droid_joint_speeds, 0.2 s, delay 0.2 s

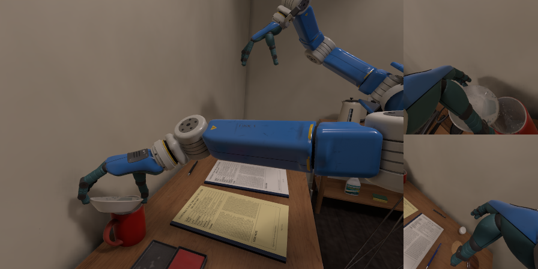R joints 113 53 -63 89 -94 97 -120, 570 -62 436, 0 0 -100, 100 0 0, 96, tips 15 -12 123, 21 106 124, 4 106 125. L joints 69 65 -70 64 33 -50 86, 793 500 149, 43 15 -89, -63 -65 -42, 96, tips 18 24 117, 21 -101 125, 3 -91 125. Torso joints 574. Base. Camera 475 780 406, 35 -89 -30, -93 -36 0

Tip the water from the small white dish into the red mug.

[0.00, 0.00, 0.00, 0.00, 0.00, 0.00, 0.00, 0.00, 0.000, 0.000, 0.000, 0.000, 0.000, 0.000, 0.000, 0.000, 0.000, 0.07, -0.10, -0.10, -0.01, -0.21, -0.20, -0.10, 0.06, 0.000, 0.000, 0.000, 0.000, 0.000, 0.000, 0.000, 0.000, 0.000, 0.000, 0.000, 0.000, 0.00]
